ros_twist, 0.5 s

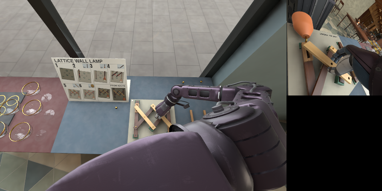R 262 -208 72, 0 0 -100, -28 96 0, 19, tips 13 24 105, 20 55 105, 5 55 105, -8 34 51, -18 34 46. Base. Head -22 63. Camera 109 -27 749, 42 -17 -89, -38 -92 0

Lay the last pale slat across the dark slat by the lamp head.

twist: {linear: {x: -0.001, y: 0.002, z: -0.008}, angular: {x: 0.00, y: 0.00, z: 0.02}}
gripper: {position: 0.004}
thumb: {thumb_x: 0.000, thumb_y: 0.000, thumb_z: 0.000}
index: {index_x: 0.000, index_y: 0.000, index_z: 0.000}
middle: {middle_x: 0.000, middle_y: 0.000, middle_z: 0.000}
ring: {ring_x: 0.000, ring_y: 0.000, ring_z: 0.000}
little: {little_x: 0.000, little_y: 0.000, little_z: 0.000}
cmd_vel: {linear: {x: 0.000, y: 0.000}, angular: {z: 0.000}}
head: {pan: 0.00, tilt: 0.00}
